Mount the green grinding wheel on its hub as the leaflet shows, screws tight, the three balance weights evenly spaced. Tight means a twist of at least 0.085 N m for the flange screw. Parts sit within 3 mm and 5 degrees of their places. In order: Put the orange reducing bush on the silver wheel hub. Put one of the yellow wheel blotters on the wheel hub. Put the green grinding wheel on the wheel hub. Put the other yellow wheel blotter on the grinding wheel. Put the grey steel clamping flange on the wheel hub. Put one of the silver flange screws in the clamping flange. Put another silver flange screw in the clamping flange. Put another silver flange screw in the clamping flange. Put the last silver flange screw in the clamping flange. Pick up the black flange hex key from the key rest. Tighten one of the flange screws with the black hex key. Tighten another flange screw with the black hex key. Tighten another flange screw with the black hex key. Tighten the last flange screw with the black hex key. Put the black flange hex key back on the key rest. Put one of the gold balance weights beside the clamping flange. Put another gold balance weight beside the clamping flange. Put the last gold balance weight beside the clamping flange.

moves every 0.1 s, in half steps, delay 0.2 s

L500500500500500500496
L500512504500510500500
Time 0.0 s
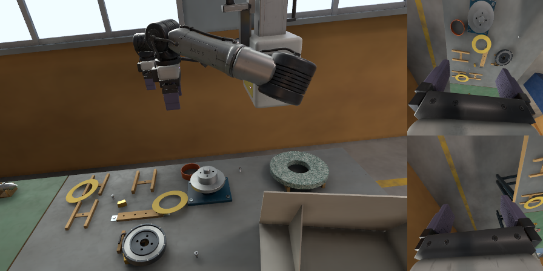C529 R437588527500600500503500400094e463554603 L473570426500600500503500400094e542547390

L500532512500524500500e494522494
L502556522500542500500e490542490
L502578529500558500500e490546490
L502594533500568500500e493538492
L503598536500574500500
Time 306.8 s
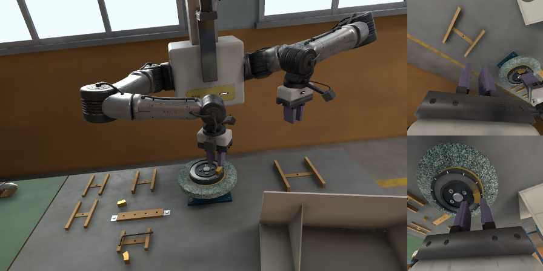C529 R499622417499600499592500460022e418566426 L562594429500600500413500451019e626542479

R416526429500470500500
R416526429500470500500
R416526429500470500500
R416524429500470500500
R416526429500470500500e469514515
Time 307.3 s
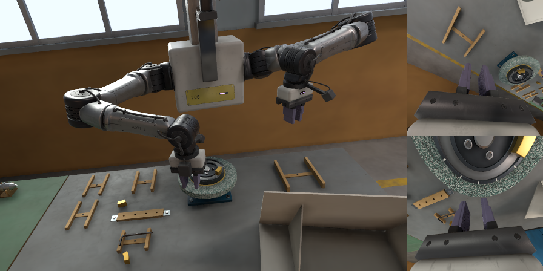C529 R478628399500600500599500485026e403570430 L561594429500600500413500451019e626542479

R416524429500470500500e478510511
R414526428499470502500e484514507
R416524429499468502500e491516504
R418526429500468500500e494518503
R420528430498470499500e505520496
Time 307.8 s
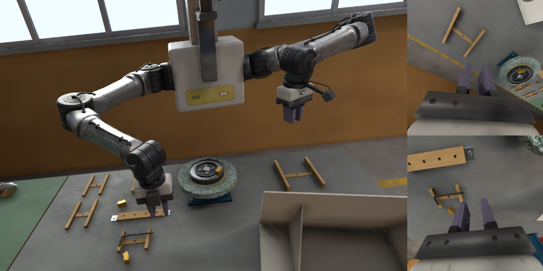C529 R453636378500600500599500516026e395575434 L561594429500600500413500451019e626542479

R424532435498472499500
R445538451499480502500
R470540472499488502500
R491528488
R499512497
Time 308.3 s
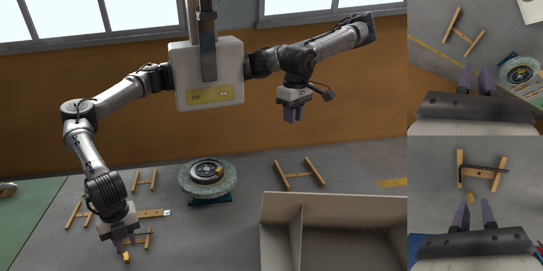C529 R434644362500600501593500538026e397582433 L561594429500600500413500451019e626542479

hold
hold
hold
hold
R500500500500498500500
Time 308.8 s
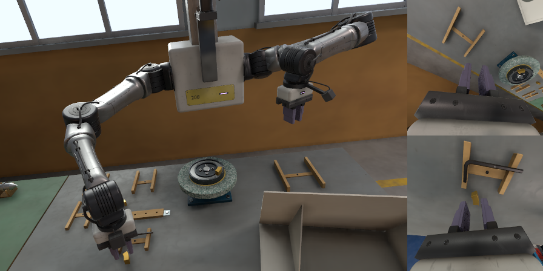C529 R433647362500600500592500539026e398583433 L561594429500600500413500451019e626542479

hold
hold
R500516500500502500500
R502530501
R502534501
R500526500
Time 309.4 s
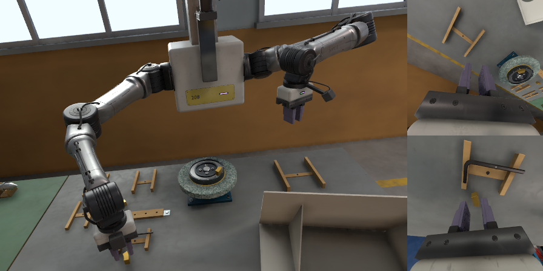C529 R433649361500600500592500539026e398583433 L561594429500600500413500451019e626542479

R500518500
R500512500
R500508500
hold
hold
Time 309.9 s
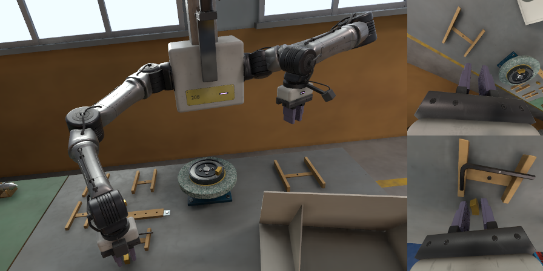C529 R434654362500600500592500539026e399587432 L561594429500600500413500451019e626542479

R500498500500500500474
hold
hold
hold
hold
hold
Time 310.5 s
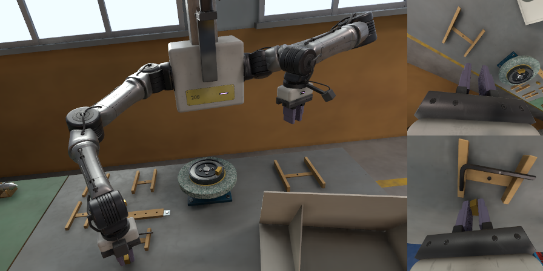C529 R434654362500600500592500539014e399587432 L561594429500600500413500451019e626542479

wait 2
R498480499
R500456500e492472502
R500426500e490456501
R504410505500498500500 Le500502500
R520406522501486498500e479454509 Le500506500
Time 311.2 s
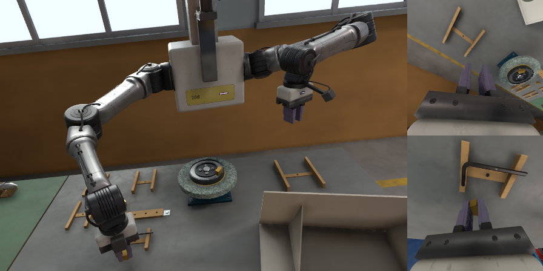C529 R434648362500600500592500539014e398584433 L561594429500600500413500451019e626542479

R536420547502470501500e477456512
R550440567500462500500
R561468580502460501500
R568482588503460499500
R570492589503460499500
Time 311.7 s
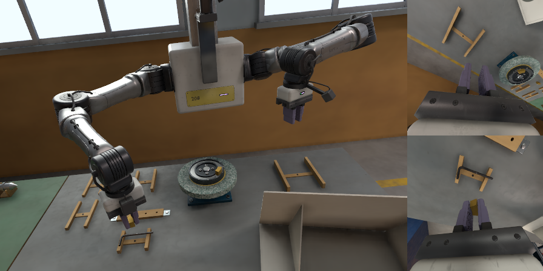C529 R443628375500600499579501561014e391572437 L561594429500600500413500451019e626543479

R570494589501458498500
R570494589500458500500e504488497
R570494589500460500500e510484494
R571492587501460498500
R570494589503458499500
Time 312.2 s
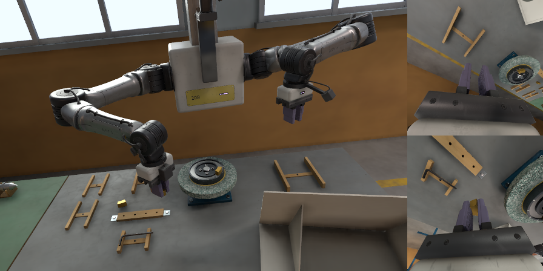C529 R462625398500600499552501585014e390569437 L561594429500600500413500451019e626542479

R570494589502458501500
R571494590500460500500
R571494587501460498500
R569496586501460498500
R564502583502462501500e560494474
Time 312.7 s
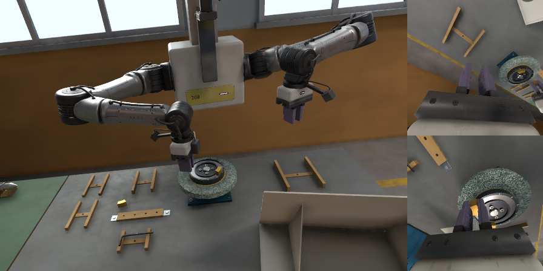C529 R480623421500600499517501599014e399568432 L561594429500600500413500451019e626542479

R548514563502472501500e550498480
R530524537501482498500
R512522516
R502510505500498500500
hold
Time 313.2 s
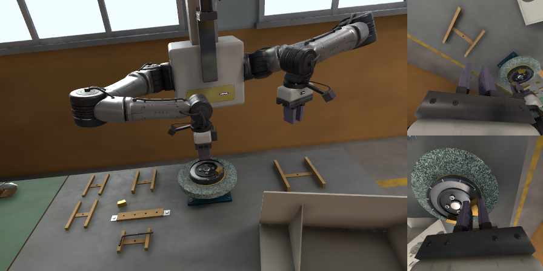C529 R491627435500600500495500600014e409569428 L561594429500600500413500451019e626543479

hold
hold
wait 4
R501504498499498497500
R501508498501496494500
R500508500
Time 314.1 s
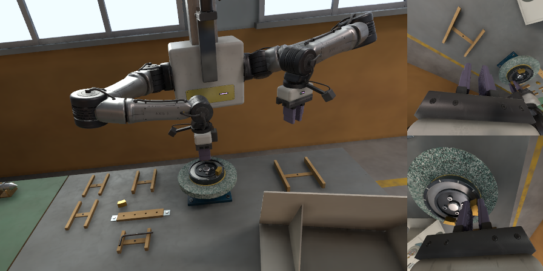C529 R490627435500600500495500600014e410569428 L561594429500600500413500451019e626543479

R500508500
R500508500
R500508500
R500504500
hold
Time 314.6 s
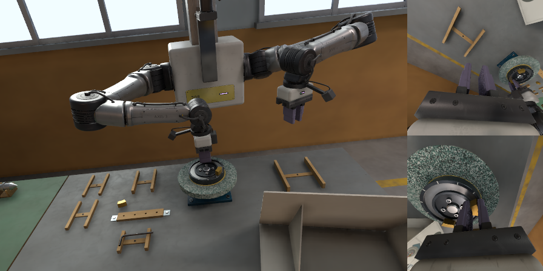C529 R491630435503600500493500600014e409571428 L561594429500600500413500451019e626543479

hold
R500502500500500500510
R500502500500500500508
hold
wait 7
R500488500
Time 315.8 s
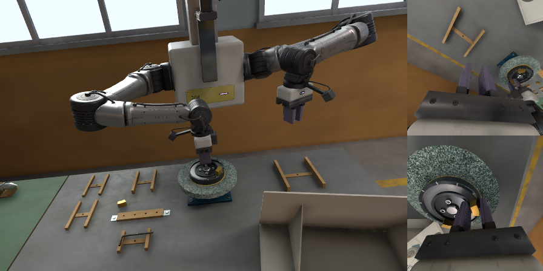C529 R491630435503600500493500600022e409572428 L561594429500600500413500451019e626543479

R500470500
R500458500
R500454500
R500464500
R500482500
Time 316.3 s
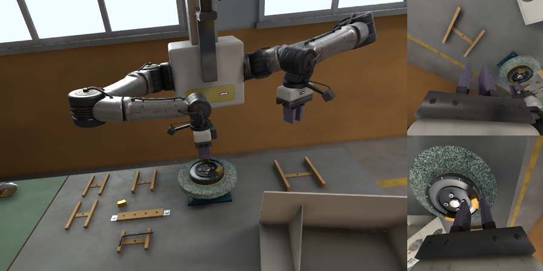C529 R491624435503600500493500600022e409569428 L561594429500600500413500451019e626543479

hold
hold
hold
R479506493500498500504
R455514487500496500500
R427522480500492500500e428510531
